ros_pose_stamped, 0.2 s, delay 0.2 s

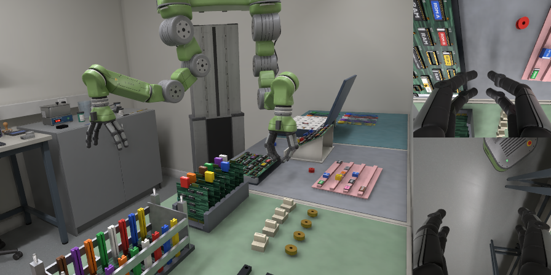R 227 -519 141, 0 0 -100, 57 82 0, 126, tips 18 -74 147, 18 74 147, -18 74 147, -18 -74 147. L 451 88 79, 9 -10 -99, 73 68 0, 17, tips 18 17 147, 18 -16 147, -18 -16 146, -18 16 146. Base. Camera 1348 -353 425, -95 19 -26, 21 98 -6
right_pose: {position: {x: 0.2269, y: -0.5190, z: 0.1407}, orientation: {x: -0.299, y: -0.954, z: -0.001, w: 0.001}}
right_gripper: {position: 0.1261}
right_thumb: {thumb_x: 0.0184, thumb_y: -0.0738, thumb_z: 0.1467}
right_index: {index_x: 0.0184, index_y: 0.0737, index_z: 0.1467}
right_middle: {middle_x: -0.0184, middle_y: 0.0737, middle_z: 0.1467}
right_ring: {ring_x: -0.0184, ring_y: -0.0737, ring_z: 0.1467}
left_pose: {position: {x: 0.4513, y: 0.0883, z: 0.0794}, orientation: {x: 0.396, y: 0.916, z: -0.029, w: 0.061}}
left_gripper: {position: 0.0172}
left_thumb: {thumb_x: 0.0183, thumb_y: 0.0168, thumb_z: 0.1468}
left_index: {index_x: 0.0184, index_y: -0.0164, index_z: 0.1466}
left_middle: {middle_x: -0.0184, middle_y: -0.0157, middle_z: 0.1464}
left_ring: {ring_x: -0.0184, ring_y: 0.0159, ring_z: 0.1465}
base: {forward: 0.0000, left: 0.0000, turn_left: 0.000}

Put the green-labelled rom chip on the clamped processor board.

right_pose: {position: {x: 0.2282, y: -0.5190, z: 0.1402}, orientation: {x: -0.299, y: -0.954, z: 0.000, w: 0.002}}
right_middle: {middle_x: -0.0184, middle_y: 0.0736, middle_z: 0.1467}
left_pose: {position: {x: 0.5434, y: 0.1470, z: 0.0742}, orientation: {x: 0.415, y: 0.907, z: -0.027, w: 0.062}}
left_gripper: {position: 0.0209}
left_thumb: {thumb_x: 0.0182, thumb_y: 0.0179, thumb_z: 0.1468}
left_index: {index_x: 0.0184, index_y: -0.0180, index_z: 0.1468}
left_middle: {middle_x: -0.0184, middle_y: -0.0178, middle_z: 0.1466}
left_ring: {ring_x: -0.0184, ring_y: 0.0181, ring_z: 0.1467}
